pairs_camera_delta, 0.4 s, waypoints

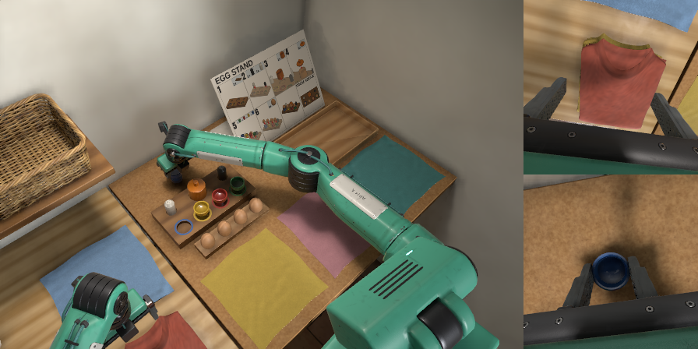R -284 -14 1305, -25 38 89, 72 -54 43, 44. L -286 346 872, 0 63 78, 72 -54 44, 110. Base. Camera 1070, 1 -62 -79

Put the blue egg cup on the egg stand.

R: position x=+5 y=-35 z=-75 grip=-7 | L: position x=+0 y=+0 z=+0
